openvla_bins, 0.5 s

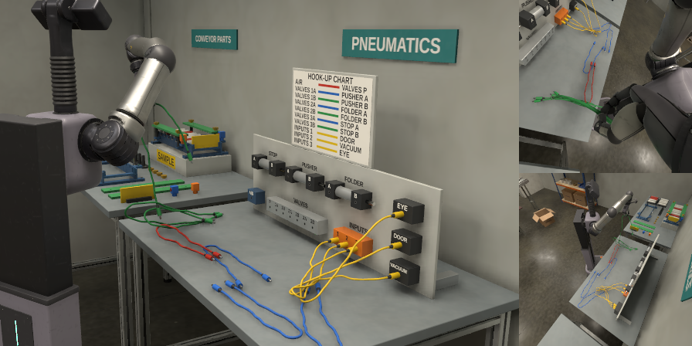R -349 -223 1976, 15 83 54, 16 52 -84, 0, tips 14 31 91, 16 44 93, 5 38 53, -8 36 47. Base. Camera 1488, 1 -97 -23

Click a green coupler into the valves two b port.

128 128 128 128 128 128 0 128 128 128 128 128 128 128 128 128 128 128 128 128 128 128
